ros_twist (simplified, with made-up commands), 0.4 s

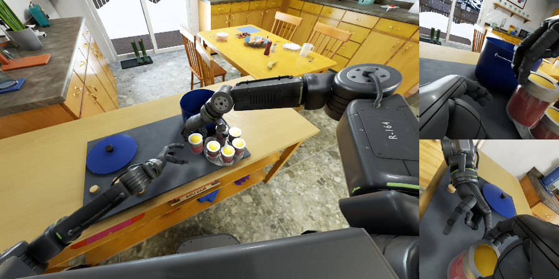R 478 2 148, -1 0 -100, 15 99 0, 49, tips 10 9 104, 21 70 105, 5 71 105, -8 36 47, -18 35 43. L 457 59 84, 19 -85 -49, -98 -22 0, 65, tips 13 0 105, 20 -78 105, 5 -78 105, -9 -34 54, -18 -33 48. Base. Camera 128 -9 583, 61 -8 -79, -12 -99 0

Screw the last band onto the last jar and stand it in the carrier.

right_twist: {linear: {x: 0.096, y: -0.083, z: 0.072}, angular: {x: 0.00, y: 0.01, z: -0.67}}
right_gripper: {position: 0.034}
right_thumb: {thumb_x: 0.002, thumb_y: -0.003, thumb_z: 0.002}
right_index: {index_x: -0.002, index_y: -0.001, index_z: 0.002}
right_middle: {middle_x: 0.000, middle_y: 0.000, middle_z: 0.000}
right_ring: {ring_x: 0.000, ring_y: 0.000, ring_z: 0.000}
right_little: {little_x: 0.000, little_y: 0.000, little_z: 0.000}
left_twist: {linear: {x: 0.053, y: 0.191, z: 0.005}, angular: {x: 0.70, y: 0.10, z: 0.00}}
left_gripper: {position: 0.040}
left_thumb: {thumb_x: 0.000, thumb_y: -0.008, thumb_z: 0.000}
left_index: {index_x: 0.000, index_y: 0.012, index_z: 0.000}
left_middle: {middle_x: 0.000, middle_y: 0.012, middle_z: 0.000}
left_ring: {ring_x: 0.003, ring_y: 0.000, ring_z: 0.000}
left_little: {little_x: -0.001, little_y: 0.003, little_z: -0.001}
cmd_vel: {linear: {x: 0.000, y: 0.000}, angular: {z: 0.000}}
